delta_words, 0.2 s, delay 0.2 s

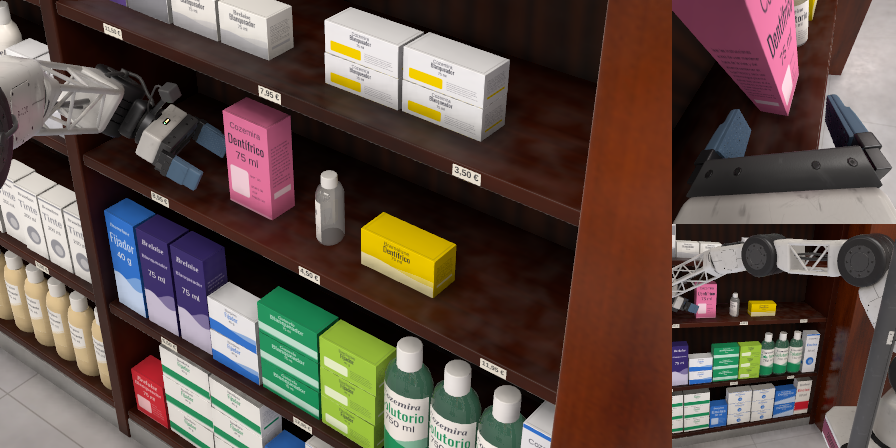R -228 967 1539, 84 43 -32, -36 0 -93, 94. Camera 1036, -1 58 81, 100 2 0

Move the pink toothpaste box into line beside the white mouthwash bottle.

R left 66 up 17 near 51 tipaway 3 ccw 1 tipleft 8
